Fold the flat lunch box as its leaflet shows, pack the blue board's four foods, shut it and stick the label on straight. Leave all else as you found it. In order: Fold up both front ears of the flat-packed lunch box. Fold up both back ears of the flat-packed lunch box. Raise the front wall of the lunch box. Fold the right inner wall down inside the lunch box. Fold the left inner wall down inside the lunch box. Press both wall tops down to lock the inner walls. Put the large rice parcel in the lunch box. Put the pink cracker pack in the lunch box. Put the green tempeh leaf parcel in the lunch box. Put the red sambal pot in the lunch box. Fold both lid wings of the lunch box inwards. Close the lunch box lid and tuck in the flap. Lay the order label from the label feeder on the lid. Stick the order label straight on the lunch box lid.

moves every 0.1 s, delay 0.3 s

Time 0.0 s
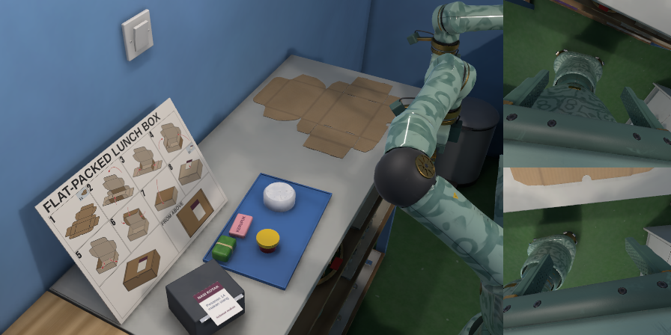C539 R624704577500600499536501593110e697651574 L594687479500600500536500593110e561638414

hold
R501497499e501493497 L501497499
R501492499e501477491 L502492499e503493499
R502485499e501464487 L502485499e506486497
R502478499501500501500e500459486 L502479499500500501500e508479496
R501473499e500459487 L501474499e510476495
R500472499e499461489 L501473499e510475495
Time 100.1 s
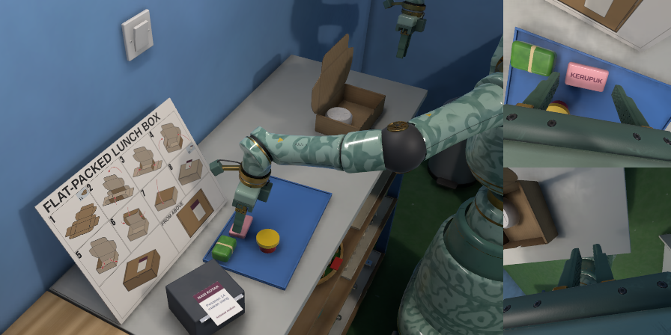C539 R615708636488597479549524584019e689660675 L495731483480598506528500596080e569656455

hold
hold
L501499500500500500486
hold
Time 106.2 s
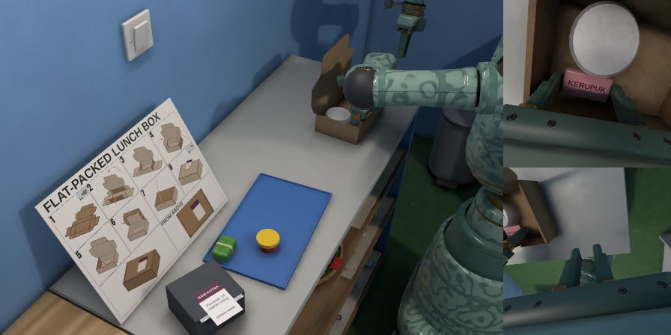C539 R615708636488597479549524584019e689660675 L576734585483598510550500586076e563658514

L468485452500498500500
L463492446
L461493445499498500504
L461496446499498500500
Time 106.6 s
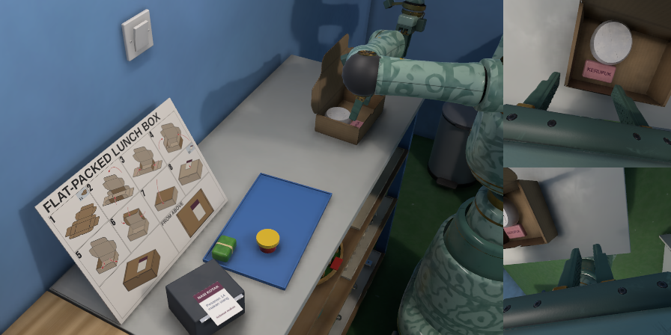C539 R615708636488597479549524584019e689660675 L573716575481598511550500587079e560645502

L460499446500498501500
L460501446500498501500
L460501447500497501500
L460501448
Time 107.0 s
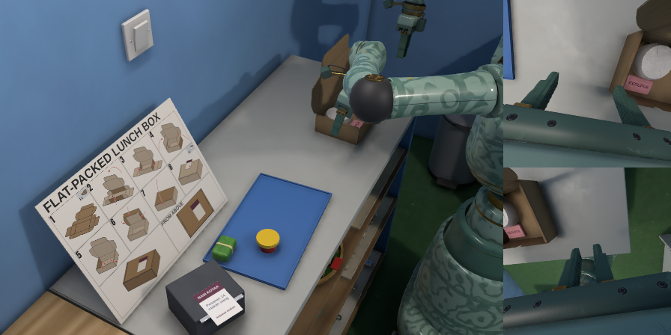C539 R615708636488597479549524584019e689660675 L557713552481598511547500588083e561645476

L459501448499497501503
L460502447
L460502447500497501500
L460501448
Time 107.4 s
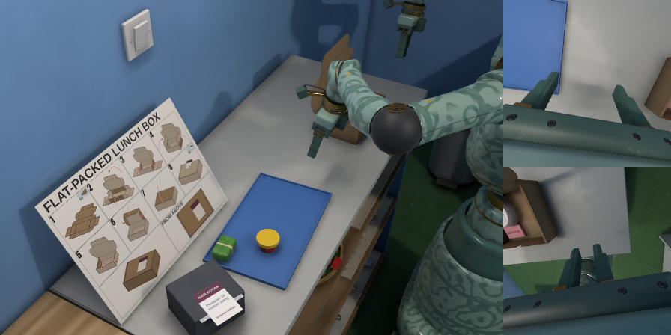C539 R615708636488597479549524584019e689660675 L541714530480597511545499589083e569647455

L460501448500497501500
L459502448e508498490
L460503448500497501500
L460502449
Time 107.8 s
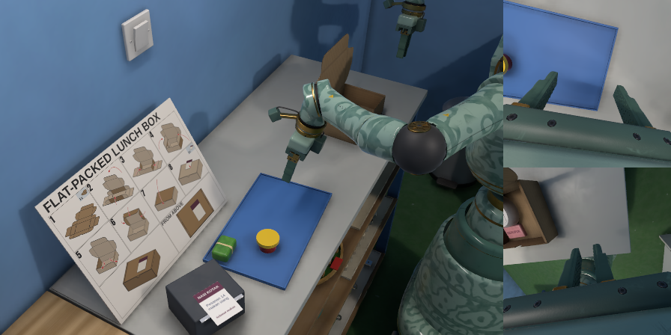C539 R615708636488597479549524584019e689660675 L524714508479597510542500591086e576648444

L460503449500498501500
L459504449500497501500
L461505450
L468504460500498502500
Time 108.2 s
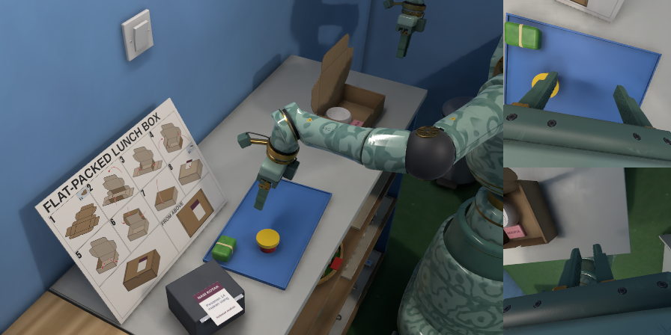C539 R615708636488597479549524584019e689660675 L507716486478597510539499592086e578648442

L477502471
L487500485
L496500496
hold
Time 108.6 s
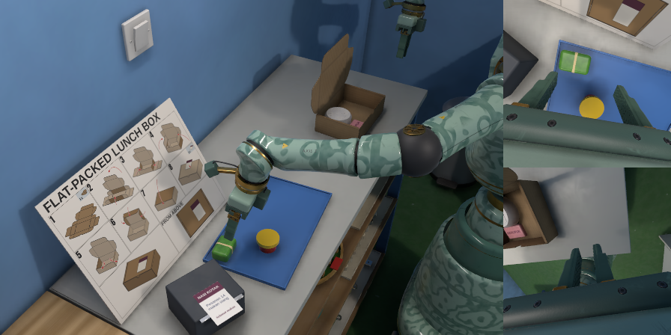C539 R615708636488597479549524584019e689660675 L491718466477597510536499593086e574651447

L500500501
hold
hold
L498509502500500500495
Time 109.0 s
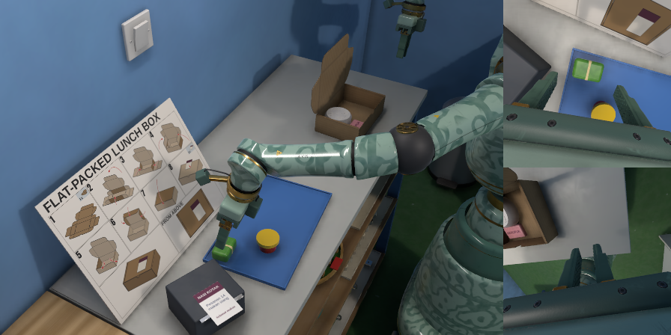C539 R615708636488597479549524584019e689660675 L488718462476597510535500593086e572652450

L496519503500500500490
L496524503
L495524503
L495523502
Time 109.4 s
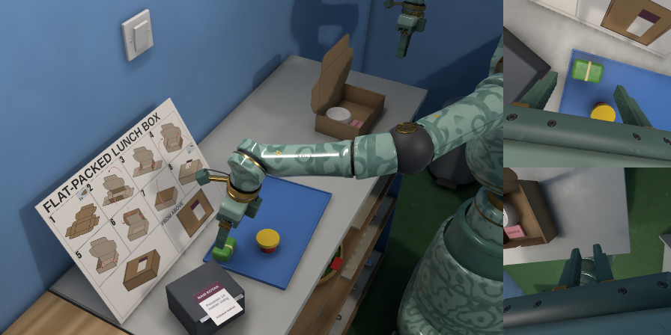C539 R615708636488597479549524584019e689660675 L488719462476597510536500593086e572652450

L495522502
L496518502499499501500
L497513501
L499506500
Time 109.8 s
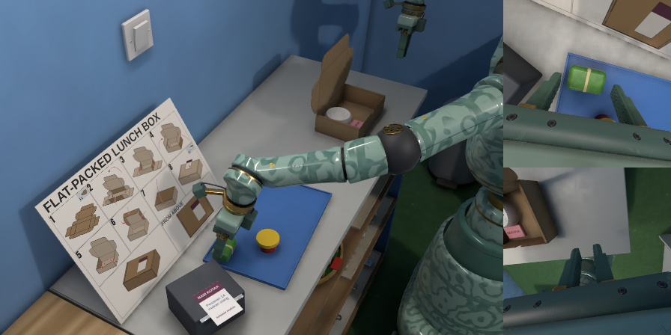C539 R615708636488597479549524584019e689660675 L485730464476597510535500593076e569658457

hold
L500500500
L500500500500500500479
hold
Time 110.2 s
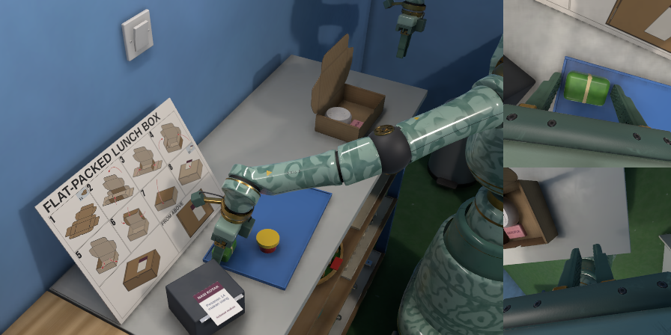C539 R615708636488597479549524584019e689660675 L484735464475597509535500594076e567662462

hold
hold
hold
L500499499500500500494
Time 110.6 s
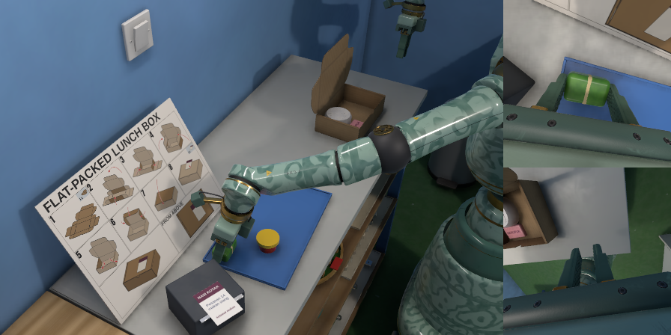C539 R615708636488597479549524584019e689660675 L484736464475597509535501594059e567662462

hold
hold
L501499500
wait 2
L500475501e502482490
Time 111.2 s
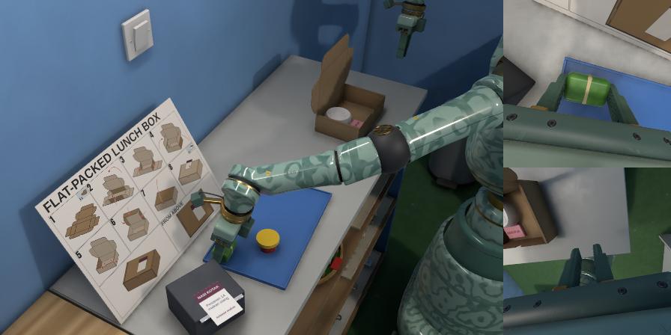C539 R615708636488597479549524584019e689660675 L484736464475597509535501594059e567662462

L502452504
L512449513
L522463525501502499500
L531476537
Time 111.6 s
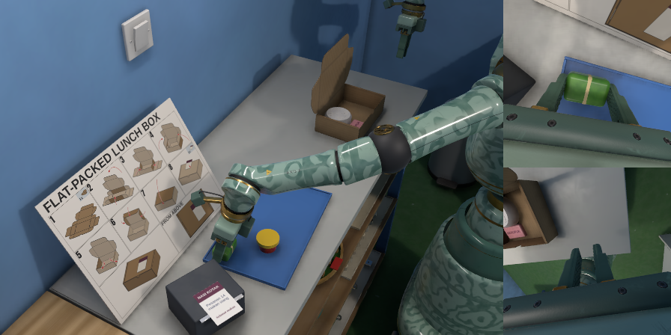C539 R615708636488597479549524584019e689660675 L483729465475596508535501594059e568656457

L537484544500502499500
L540490547500502499500
L541492549500503499500
L541496549
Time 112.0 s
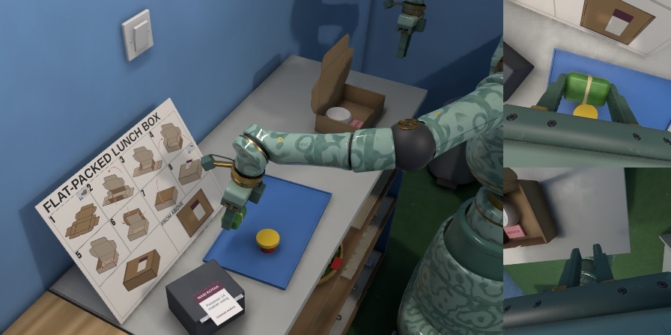C539 R615708636488597479549524584019e689660675 L491716474475596509536500593059e573649448

L541498549501502500500e499495501
L542499549501503500500
L541499549
L541500550500502499500
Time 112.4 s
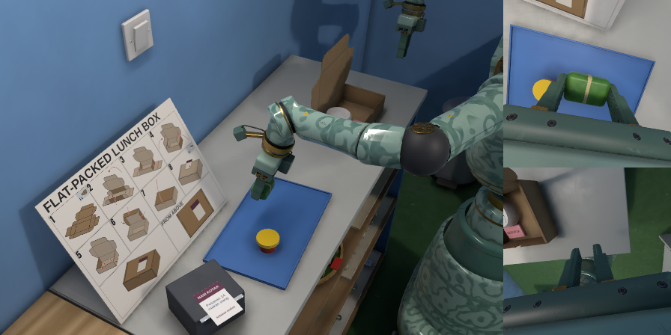C539 R615708636488597479549524584019e689660675 L508713494476597509539501592059e577648444

L541500550500503499500
L541499549
L541499548501502500500e484495527
L540499548501502500500
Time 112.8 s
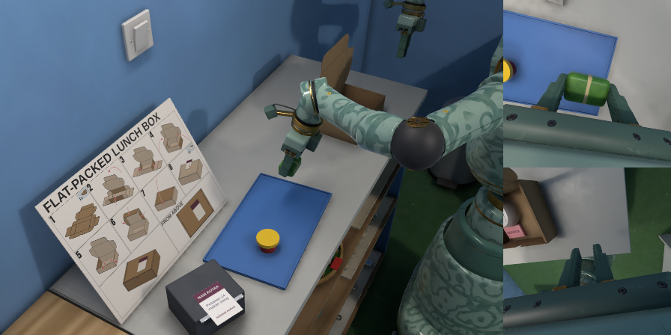C539 R615708636488597479549524584019e689660675 L527713517476597510542501591059e572646449

L540500548500503499500
L540500548500503499500
L539500549
L537501550501502500500
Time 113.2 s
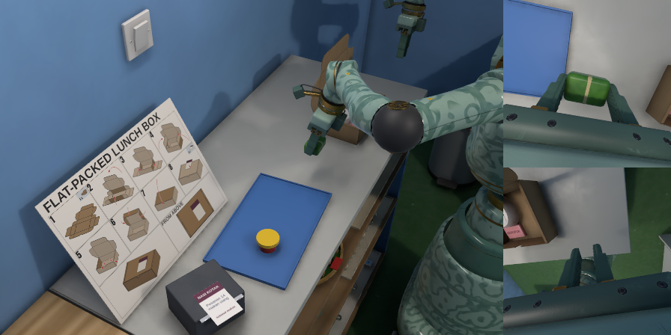C539 R615708636488597479549524584019e689660675 L543713537476596511545500590059e565645463

L535503552
L532505553500502500500
L531506554
L530506554501501500500
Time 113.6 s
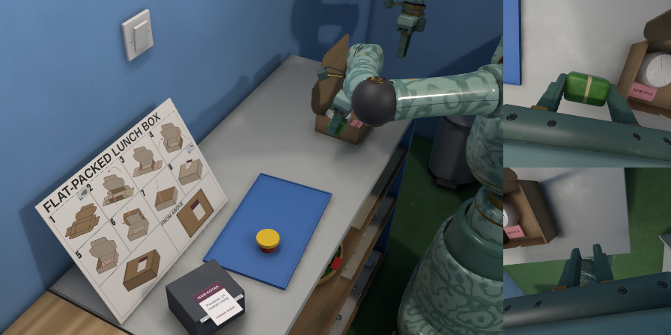C539 R615708636488597479549524584019e689660675 L557713556477597512547500588059e560644479

L530506554501501500500
L531506554501502500500
L530506553
L524505544
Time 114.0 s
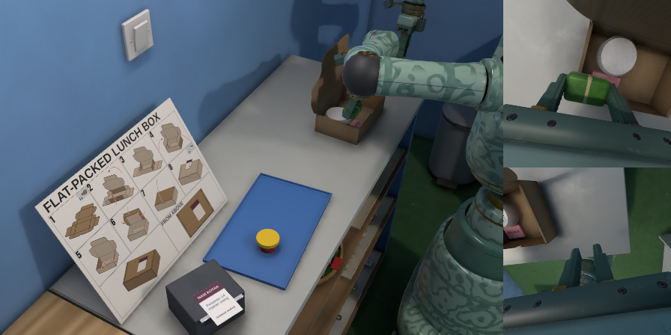C539 R615708636488597479549524584019e689660675 L570716578477597511548501588059e560645506

L517503532
L508501516
L502500505501501500500
L500499500
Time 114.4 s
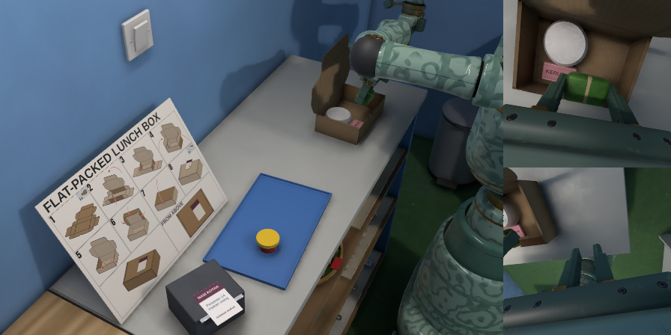C539 R615708636488597479549524584019e689660675 L583719599478597512550501587059e568647528

hold
L500501500
L500509499
L501518498
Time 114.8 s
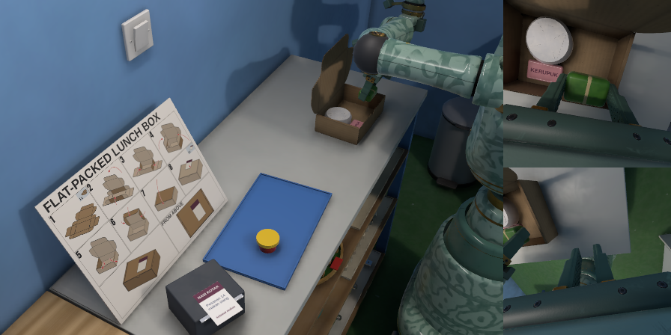C539 R615708636488597479549524584019e689660675 L585719604478597513550500586059e570648532

L501523498
L501524499
L501524499
L502523499
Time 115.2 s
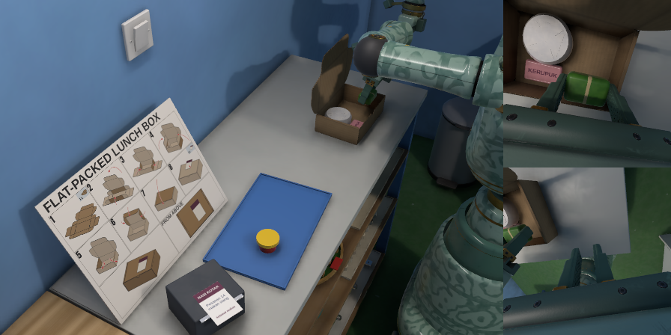C539 R615708636488597479549524584019e689660675 L585724603478597513550500586059e570652532

L501518499
L501513500501500500510
L501506500500500500506
hold
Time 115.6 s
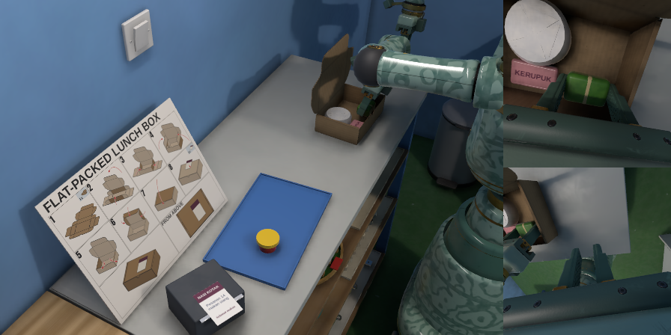C539 R615708636488597479549524584019e689660675 L585733603478597513550500586059e571658533

L500499499
hold
hold
hold
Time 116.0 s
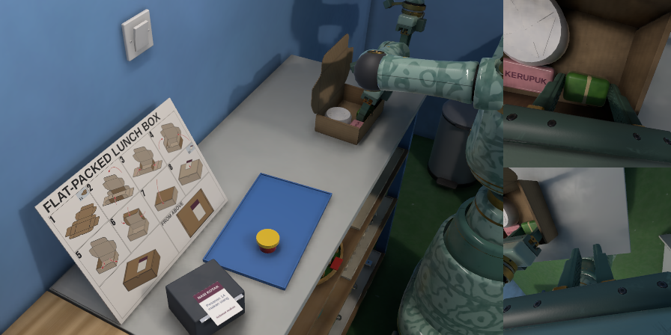C539 R615708636488597479549524584019e689660675 L585737603478597513550500586065e572660533

L506474497
L509450492
L503447481
L492462471500500500503
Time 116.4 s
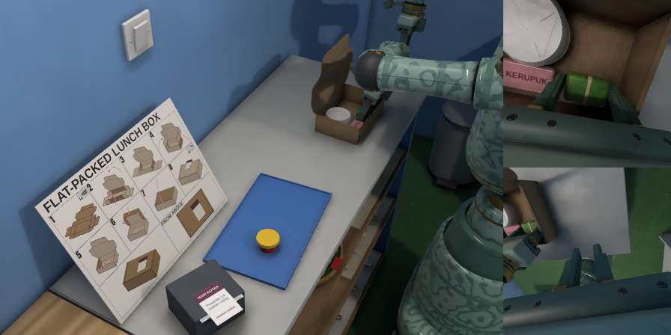C539 R615708636488597479549524584019e689660675 L585737603478597513550500586065e571660533

L478480458
L468493449
L463500444499500499500
L462501444499500499504
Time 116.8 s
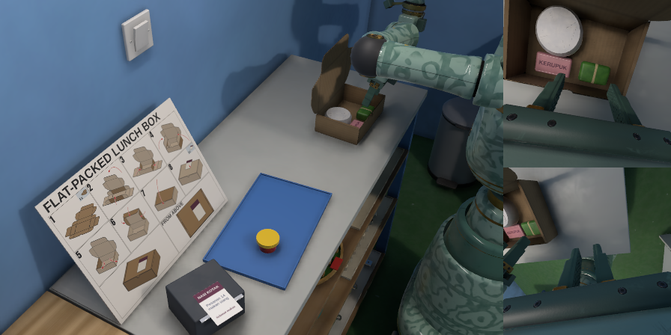C539 R615708636488597479549524584019e689660675 L586719596477596513551500586068e567647526

L462501444
L463501444
L464501443
L465500442
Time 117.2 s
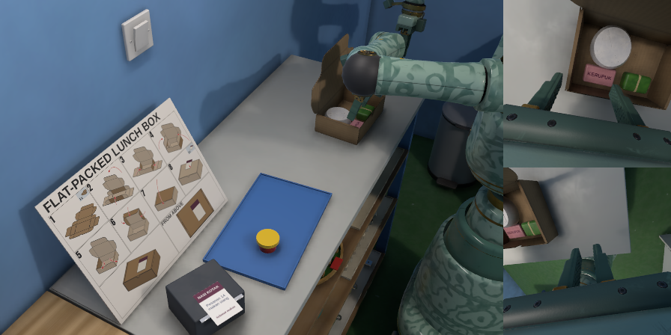C539 R615708636488597479549524584019e689660675 L571717574478597514551499586072e559645501

L467500442499500499500
L468500441498500499503
L469501440
L469501441499499499503
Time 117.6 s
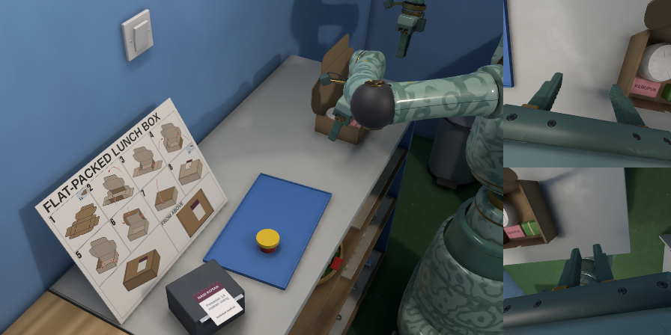C539 R615708636488597479549524584019e689660675 L556717551478597514551499586072e561647474

L469500441
L469500442
L469500441499500500500
L469500441499500499500
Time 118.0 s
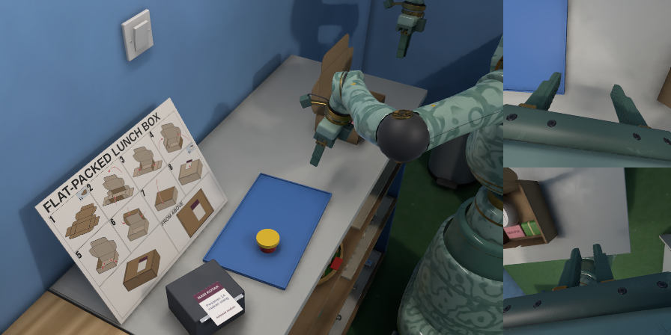C539 R615708636488597479549524584019e689660675 L541718523480597512551499586077e574648447

L469500441499500499500
L468500440499500499503
L469500441
L470500444499500500500
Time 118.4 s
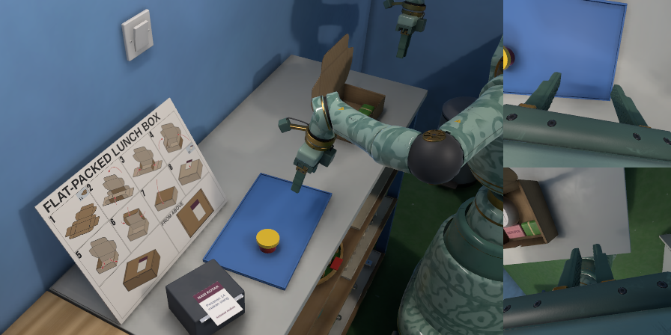C539 R615708636488597479549524584019e689660675 L530718501481597512551499586077e582648438

L475500453
L482500466
L491500482
hold
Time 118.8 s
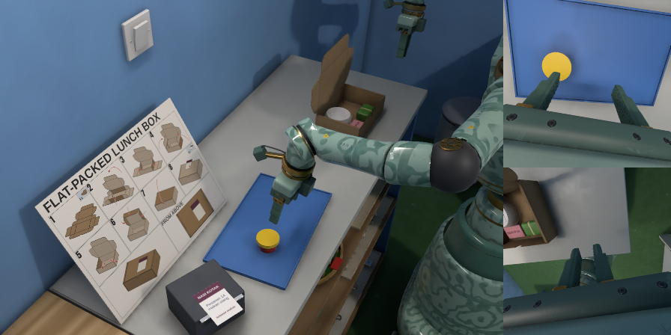C539 R615708636488597479549524584019e689660675 L517718477482598512551499586080e587648433

hold
hold
L498512501
L495524502
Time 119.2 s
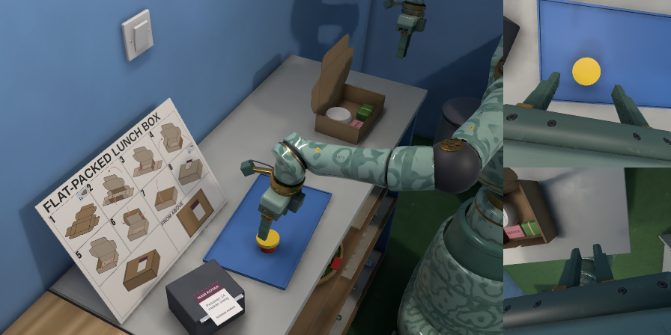C539 R615708636488597479549524584019e689660675 L512718467482598511551500586080e587648433

L494530503e487503511
L495528503
L496522502500500500500
L499517501
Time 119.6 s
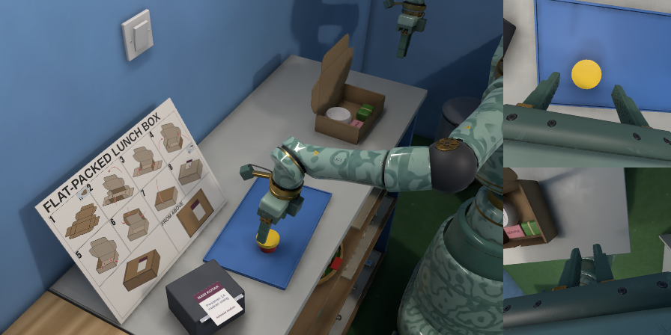C539 R615708636488597479549524584019e689660675 L511723468482598511551500586080e585650435

L499509501
hold
hold
L501499500500500500468
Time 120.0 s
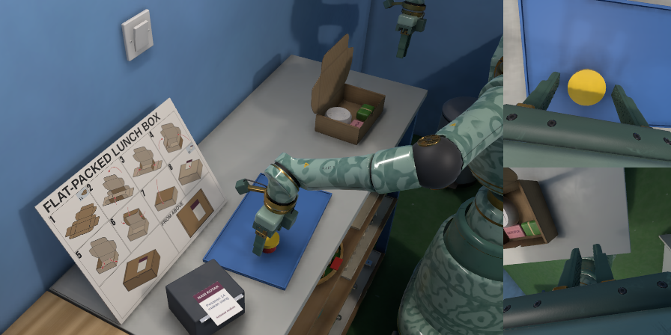C539 R615708636488597479549524584019e689660675 L509733469482598511551500586080e581651439

hold
hold
hold
hold
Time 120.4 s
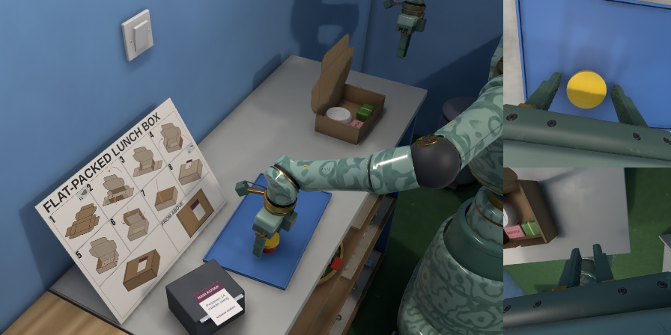C539 R615708636488597479549524584019e689660675 L509734469482598511551500586051e581651439

L500499500500500500496
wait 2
L500476501
L502454504
L508453514
L514468527
L519484542
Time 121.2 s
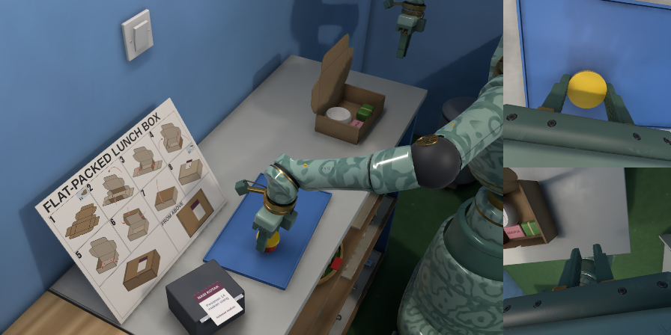C539 R615708636488597479549524584019e689660675 L509731469482598511551500586051e581651438

L524494551500500500500
L527498555
L528498556
L527499555e482496520
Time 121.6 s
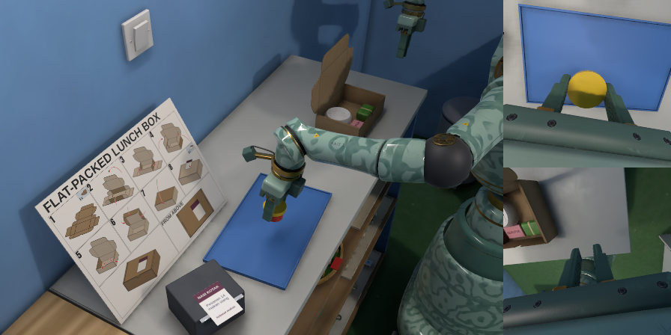C539 R615708636488597479549524584019e689660675 L515716482482598510551500586051e583648437

L527499555
L527499555
L527499554
L526499555
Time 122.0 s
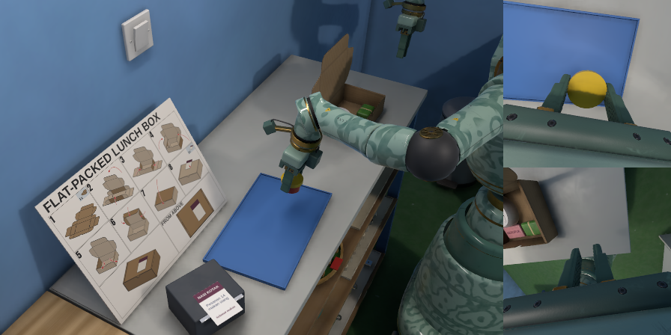C539 R615708636488597479549524584019e689660675 L526716506482598510550500586051e576646444

L526499555500500500500
L527499555e479494544
L527498555
L527498555
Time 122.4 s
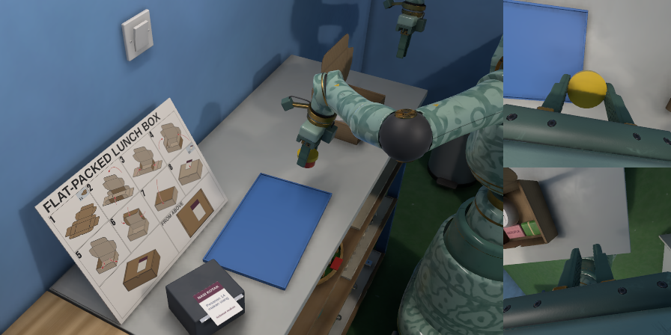C539 R615708636488597479549524584019e689660675 L537716529482598510551500586051e567646458

L526499554
L527500555
L526501555
L526501556
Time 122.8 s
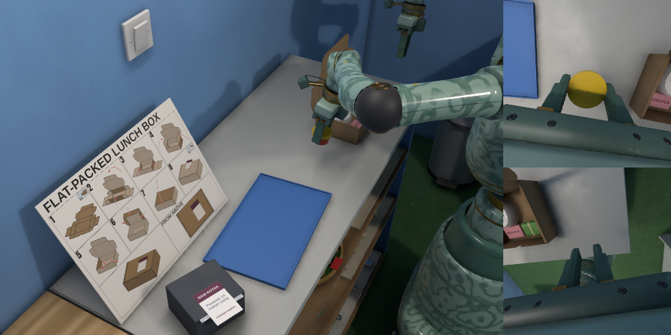C539 R615708636488597479549524584019e689660675 L547716549482598510550501586051e561644474

L525501555
L525501555
L526501556
L526502555
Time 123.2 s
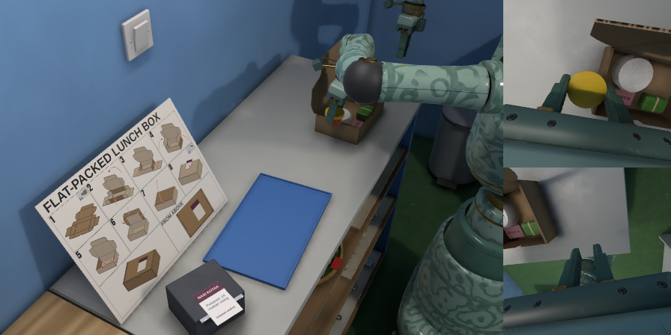C539 R615708636488597479549524584019e689660675 L559716576482598509550501586051e560644504

L525502553
L520501544
L514500532
L507499517
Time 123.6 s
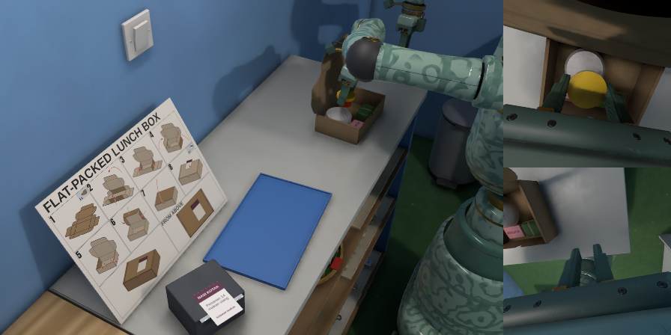C539 R615708636488597479549524584019e689660675 L570718599483598509550501586051e567646528

hold
hold
hold
L498509501500500501500
